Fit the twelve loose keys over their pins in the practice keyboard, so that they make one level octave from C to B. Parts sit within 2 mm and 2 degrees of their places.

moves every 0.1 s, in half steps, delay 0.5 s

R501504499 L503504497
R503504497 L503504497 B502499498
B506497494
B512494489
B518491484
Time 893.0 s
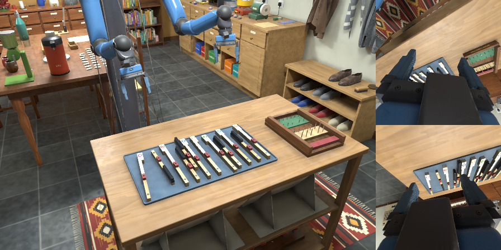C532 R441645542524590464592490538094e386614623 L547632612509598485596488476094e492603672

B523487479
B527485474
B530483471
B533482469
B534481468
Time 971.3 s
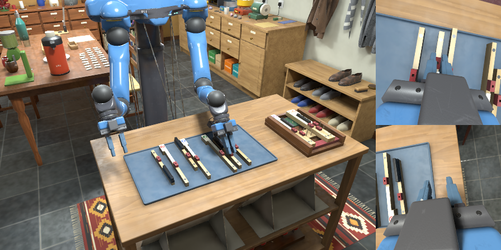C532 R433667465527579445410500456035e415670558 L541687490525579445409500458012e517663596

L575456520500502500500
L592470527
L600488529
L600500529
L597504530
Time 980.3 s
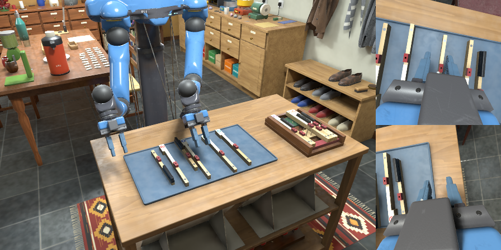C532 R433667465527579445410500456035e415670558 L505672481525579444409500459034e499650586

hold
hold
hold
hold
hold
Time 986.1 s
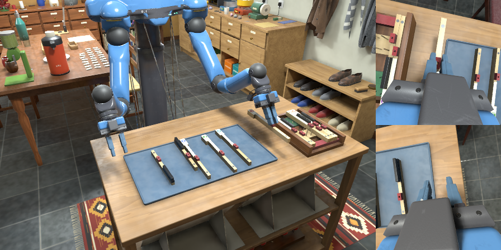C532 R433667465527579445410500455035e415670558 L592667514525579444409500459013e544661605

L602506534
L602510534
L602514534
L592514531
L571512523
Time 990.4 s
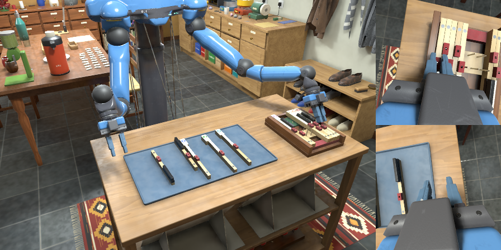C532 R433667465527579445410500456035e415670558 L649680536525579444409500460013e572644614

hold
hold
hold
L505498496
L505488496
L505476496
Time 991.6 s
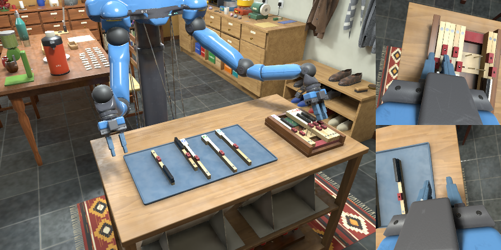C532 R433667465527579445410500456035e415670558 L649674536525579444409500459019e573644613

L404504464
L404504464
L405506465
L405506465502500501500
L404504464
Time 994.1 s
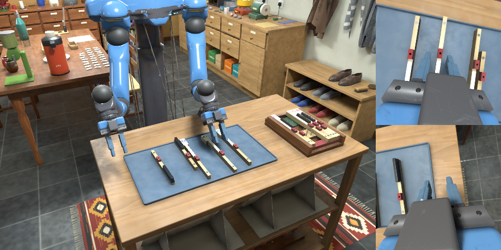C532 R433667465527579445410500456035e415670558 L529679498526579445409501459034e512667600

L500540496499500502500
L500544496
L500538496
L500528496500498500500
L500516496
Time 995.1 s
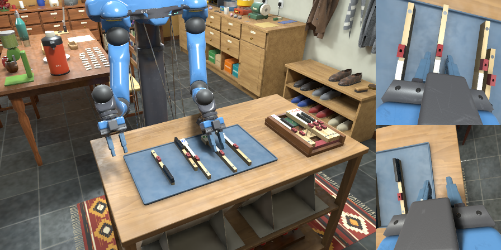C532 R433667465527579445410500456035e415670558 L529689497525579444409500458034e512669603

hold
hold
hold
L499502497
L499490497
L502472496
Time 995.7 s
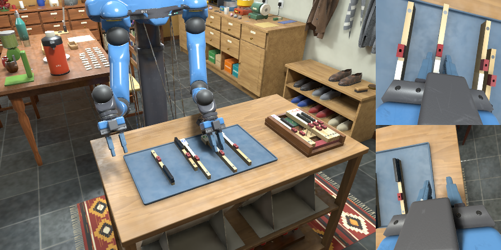C532 R433667465527579445410500456035e415670558 L529689497525580445409500458013e512669603

L502456496
L505446498
L522442505
L545444514
L568458521
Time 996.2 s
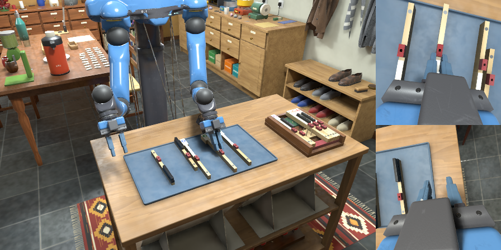C532 R433667465527579445410500456035e415670558 L529686497525580445409500458011e512668602

L586472526
L593486529500502500500
L594498532
L592504531
L593504529
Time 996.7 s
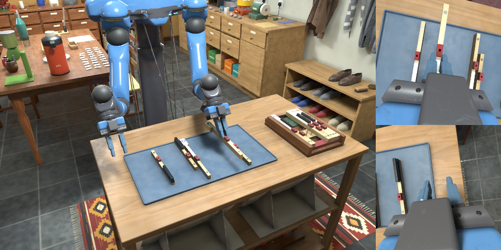C532 R433667465528579445410500455035e415670558 L538670501525580445409499458011e516666599

L593504529
L592504531
L592504531
L592504531
L592502531
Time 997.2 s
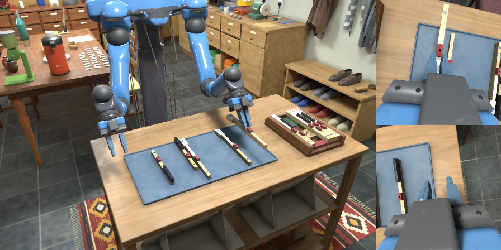C532 R433667465527579445410500455035e415670558 L563668510524580445409499459011e529667603

L595502530499500497500
L593502529
L592504531500500500500
L592506531
L593508529
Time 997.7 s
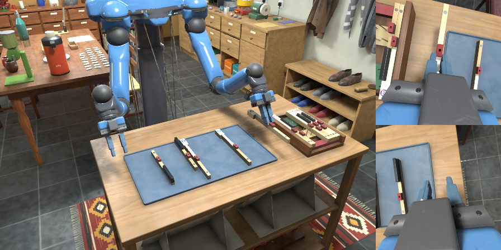C532 R433667465527579445410500455035e415670558 L589668520524580445409499459011e541666608

L592512531
L590514530
L571514523
L549510514
L526506506
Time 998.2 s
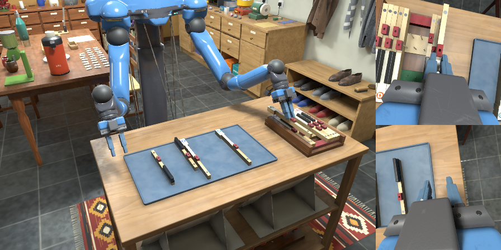C532 R433667465527579445410500455035e415670558 L614669529524580445409500459011e554661611

hold
hold
hold
hold
L504508497
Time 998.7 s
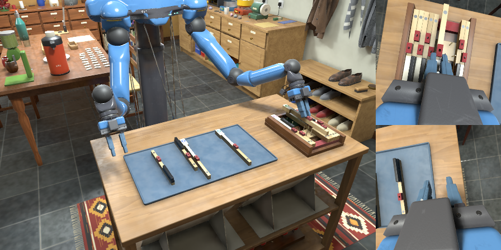C532 R433667465527579445410500455035e415670558 L630671535524580444409500459011e562656614

L505512496500502500500
L505512496
L504510497
L501512498
L501512498
L502512496
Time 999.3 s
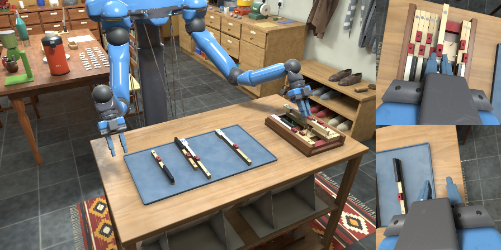C532 R433667465527579445410500456035e415670558 L630672535524580445409500459011e562657614

L502516496500500500500
L502518496
L502514496
L502514496
L502516496
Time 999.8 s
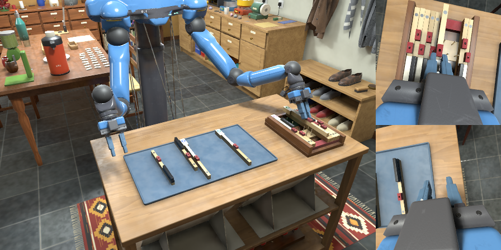C532 R433667465527579445410500456035e415670558 L631674535524579444408500460011e561658615

L504516497
L504514497
L504514497
L504514497
hold
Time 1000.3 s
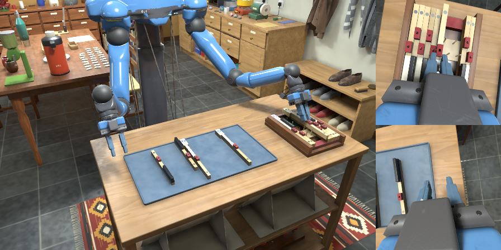C532 R433667465527579445410500456035e415670558 L631678535525579444408500460011e561659615

hold
L504506497500500500510
L504506497500500500507
hold
hold
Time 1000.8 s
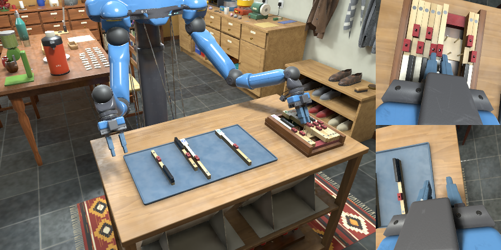C532 R433667465527579445410500456035e415670558 L631680535524579444408500460011e560659616

L504504497
L502496496
L503486495
L503474495
L498468495
L479474489
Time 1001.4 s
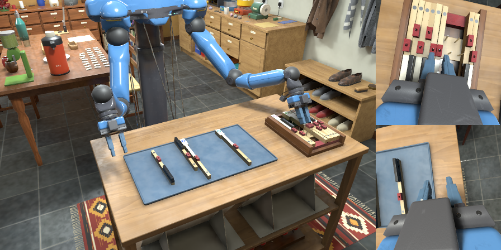C532 R433667465527579445410500456035e415670558 L631680535525579444408500460018e560659616

L455482479500500500515
L430494471
L411502463
L403504462
L403504462
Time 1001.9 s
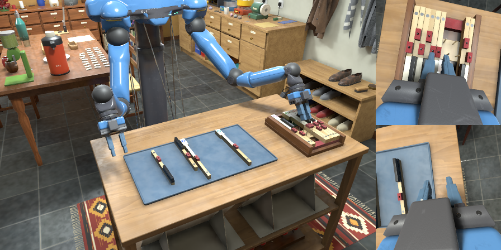C532 R433667465527579445410500456035e415670558 L630674535525579444408500460018e560658614

L403506462
L401504461
L401504461
L402506463
L403504462
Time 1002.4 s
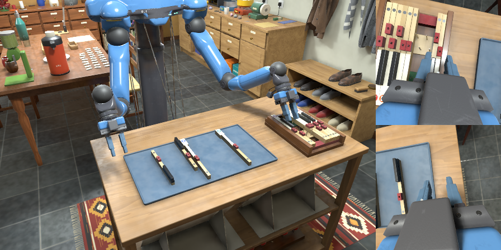C532 R433667465527579445410500456035e415670558 L607672527525579444408500460033e548665611

L403504462
L403504462
L403504462
L401504461
L400504462
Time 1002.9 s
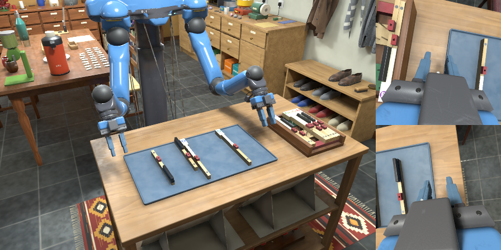C532 R433667465527579445410500456035e415670558 L579672517525579444408500460033e534669608

L402502463
L403504462
L401504461
L401504461
L401508461
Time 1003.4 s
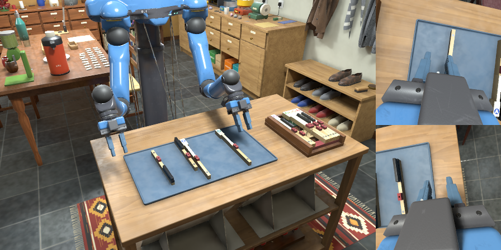C532 R433667465527579445410500456035e415670558 L554672508525579444408500460033e524669604

L401514461
L400522462
L406524463
L425522471
L448516478
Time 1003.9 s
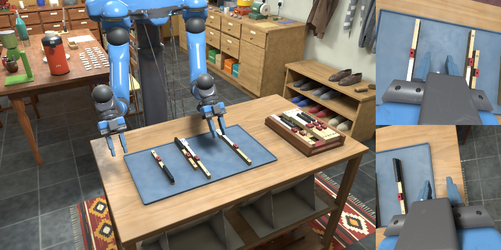C532 R433667465527579445410500456035e415670558 L523672497525579444408500460033e508664597

L475510487
hold
hold
L499514497500498500500
L499526497
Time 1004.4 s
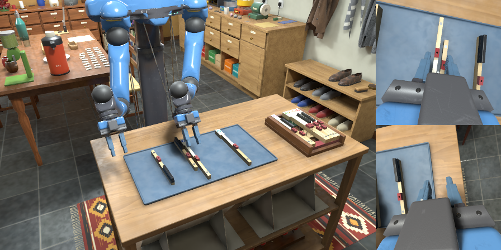C532 R433667465527579445410500456035e415670558 L499677489525579444408500460033e497659593

L498538495
L498544495498498499500
L499538497
L499526497
L500514496
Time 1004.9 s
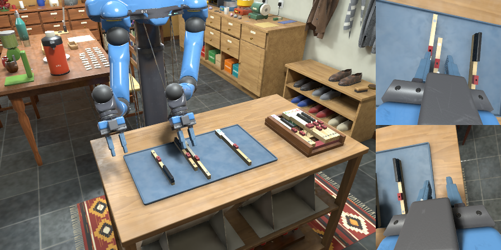C532 R433667465527579445410500456035e415670558 L497679488525579444409500459033e497659593

hold
hold
L500504496499500502466
hold
hold
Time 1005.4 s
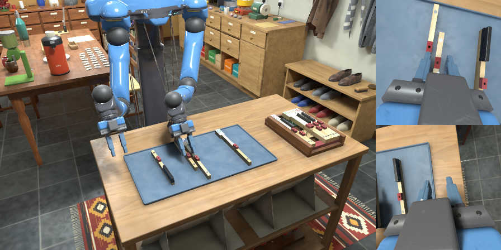C532 R433667465527579445410500456035e415670558 L496687488526578444409500458033e497661595

hold
hold
hold
hold
hold
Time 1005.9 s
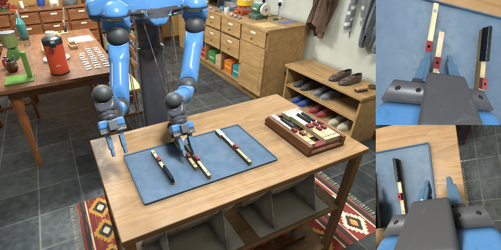C532 R433667465527579445410500456035e415670558 L496687488526578443409499458033e497661595

L501496498
L501482498
L500466496
L500452496
L513444500
L536440505
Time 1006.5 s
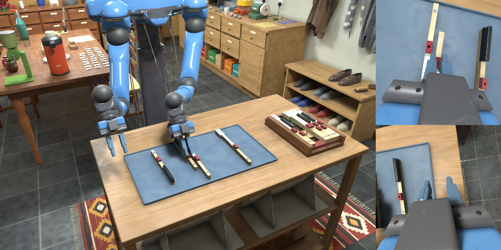C532 R433667465527579445410500456035e415670558 L497686488526578443409499458012e497661595

L564448510
L588464516
L602482521
L604496520
L604502520
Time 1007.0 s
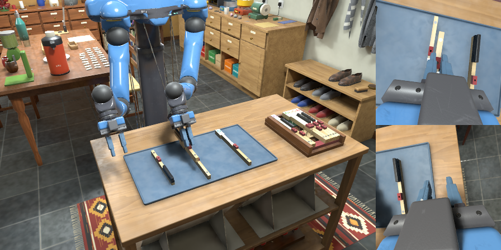C532 R433667465528579445410500456035e415670558 L500672489526578443409499458012e498658593

L602504521501500498500
L603502519
L604504520
L604504522
L604504522
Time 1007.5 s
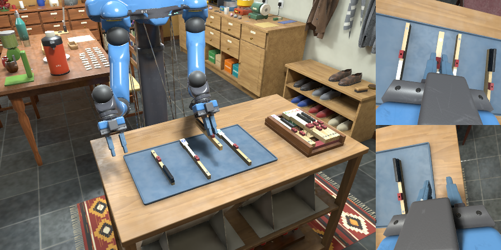C532 R433667465527579445410500455035e415670558 L527666495525578443409499458012e511662595

L603502519
L603502519
L604502522
L604504522
L604504520
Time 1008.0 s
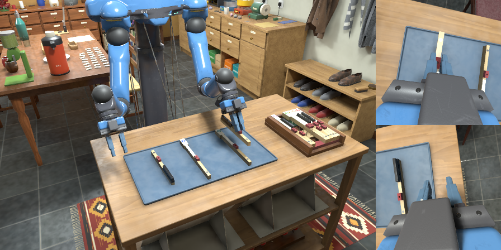C532 R433667465527579445410500455035e415670558 L555667502526578444409500458012e525664599

L604502520500502500500
L604502522
L604504522
L604504520
L603506519
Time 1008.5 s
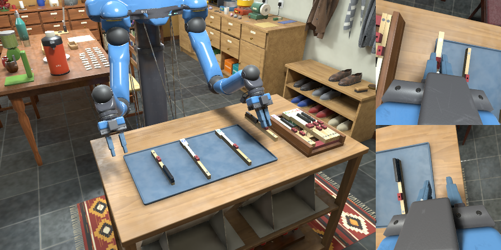C532 R433667465527579445410500455035e415670558 L584667508526578444409500458012e539661601

L604510522
L604514520
L592514518
L568512512
L543508504
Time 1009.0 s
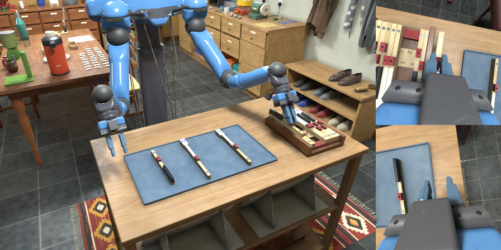C532 R433667465527579445410500455035e415670558 L612667515525579443409500459012e554654604

L519504498
hold
hold
hold
hold
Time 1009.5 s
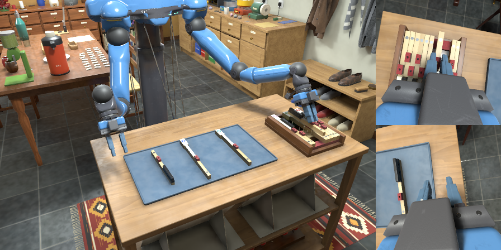C532 R433667465527579445410500455035e415670558 L633669520525578443409500459012e565644605

hold
L504508493
L505512491502500501500
L505512494
L505510496
L505512496
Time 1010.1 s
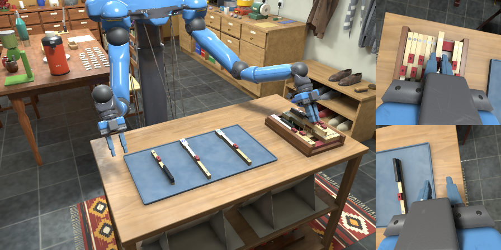C532 R433667465527579445410500456035e415670558 L633669520525578443409500459012e565644605

L504514493
L504514493
L503516495
L503516495
L503516495
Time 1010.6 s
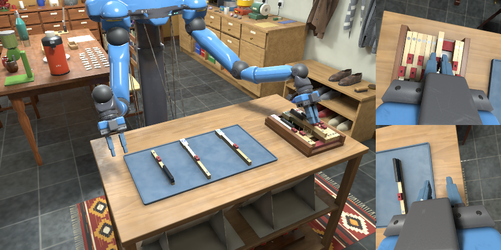C532 R433667465527579445410500456035e415670558 L634671520525579444409500459012e565644605

L505514496
L505514496
L505516496
L505516498
L505516498
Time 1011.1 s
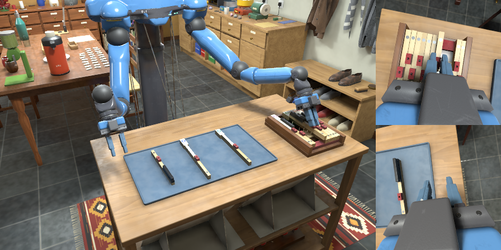C532 R433667465527579445410500455035e415670558 L634674519525579444409500459012e565644605

L505514496
L505512494
L505512494
L505510496
hold
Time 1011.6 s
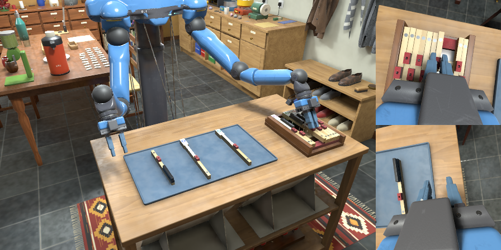C532 R433667465527579445410500456035e415670558 L634678520525579444409500459012e565645606

L505506496
hold
hold
L503504495500500500510
L503504495500500500506
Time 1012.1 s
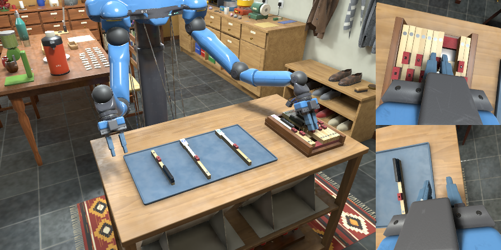C532 R433667465527579445410500456035e415670558 L634680520525579444409500459012e564646606

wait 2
L505500494
L505492496
L505482496
L505474496
L493470492
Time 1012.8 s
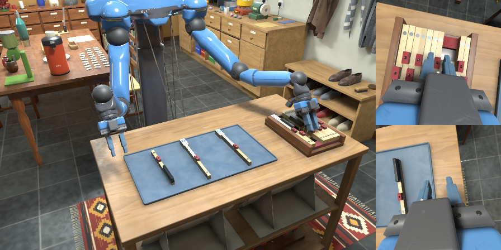C532 R433667465527579445410500456035e415670558 L634680520525579444409500459018e564646606

L470478489
L445490485502500501516
L425498480
L411504477
L405506476
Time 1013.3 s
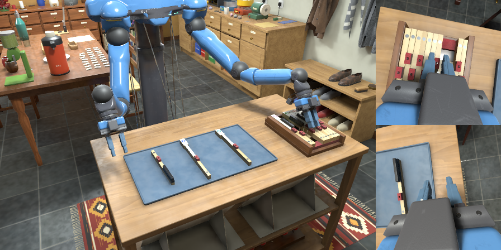C532 R433667465527579445410500456035e415670558 L634674520525579444409500459018e564645605

L405506476
L406504477
L406504477
L405506476502500501500
L407506475
